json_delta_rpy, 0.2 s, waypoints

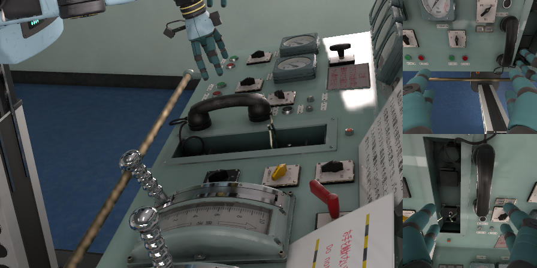R 551 34 1066, 31 1 -95, -7 100 -2, 100, tips 19 -58 131, 19 58 131, -19 58 131, -19 -57 131. L 532 240 1182, 0 0 -100, 0 -100 0, 112, tips 19 66 131, 19 -66 131, -19 -66 131, -19 66 131. Camera 837 -1268 1590, -22 85 -47, 97 22 -6

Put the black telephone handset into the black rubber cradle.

{"right": {"position": {"x": 7.2, "y": 36.9, "z": -43.5}, "rotation": {"roll": 0.6, "pitch": -3.4, "yaw": 1.0}, "grip": 0.90, "thumb": {"thumb_x": 0.0, "thumb_y": -0.3, "thumb_z": -0.1}, "index": {"index_x": 0.0, "index_y": 0.8, "index_z": -0.2}, "middle": {"middle_x": 0.0, "middle_y": 0.8, "middle_z": -0.2}, "ring": {"ring_x": 0.0, "ring_y": -1.1, "ring_z": 0.1}}, "left": {"position": {"x": 0.1, "y": 9.5, "z": 0.1}, "rotation": {"roll": 0.1, "pitch": 0.0, "yaw": 0.0}}}
